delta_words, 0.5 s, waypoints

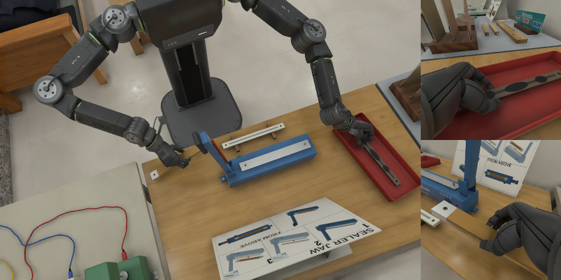R -173 989 377, 47 85 24, 45 1 -89, 23, tips 13 22 104, 19 57 105, 4 57 105, -9 36 47, -17 32 45. L 484 1052 429, 29 79 -55, -88 0 -47, 10, tips 12 -25 104, 12 -57 106, 5 -38 52, -8 -35 47, -18 -35 42. Base. Camera 1068, -8 91 40, 100 8 0

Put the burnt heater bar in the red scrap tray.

R right 0 close 15t505537482i498479492m500482492r500499499l501500500 L left 1 up 31 away 1 open 20t500515500i500488500m500501505r500501505l500501503 B500500500
